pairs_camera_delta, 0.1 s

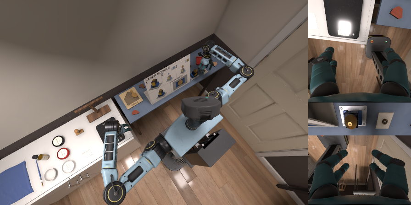R 424 -274 1218, 16 57 80, 84 -51 20, 54, tips 19 -35 131, 19 35 131, -19 35 131, -19 -35 131. L -221 209 984, 0 36 93, 77 -59 23, 112, tips 19 66 131, 19 -66 131, -19 -66 131, -19 66 131. Base. Camera 1206, 0 -36 -93

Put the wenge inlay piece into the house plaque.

R: position x=-33 y=-48 z=+22 rotation rx=+0.4 ry=+1.0 rz=+2.6 grip=+1 thumb thumb_x=+0 thumb_y=+0 thumb_z=+0 index index_x=+0 index_y=+0 index_z=+0 middle middle_x=+0 middle_y=+0 middle_z=+0 ring ring_x=+0 ring_y=+0 ring_z=+0 | L: position x=+0 y=+0 z=+0 rotation rx=+0.0 ry=+0.0 rz=+0.0 | base forward=+0 left=+0 turn_left=+0.0
